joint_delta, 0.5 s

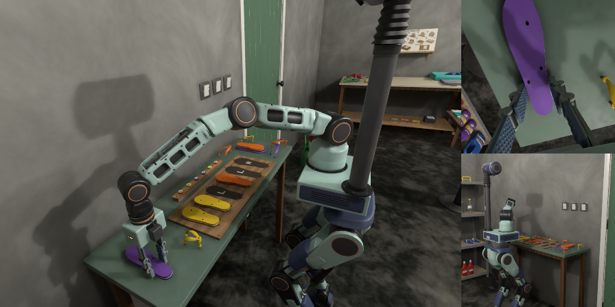R joints -45 69 23 50 -24 66 67, 420 546 13, 0 -1 -100, -4 -100 1, 39. Torso joints 346. Base. Camera -40 858 612, 44 -78 -44, -88 -47 -6

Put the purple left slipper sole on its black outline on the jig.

R511451504535509515499495 B500500500
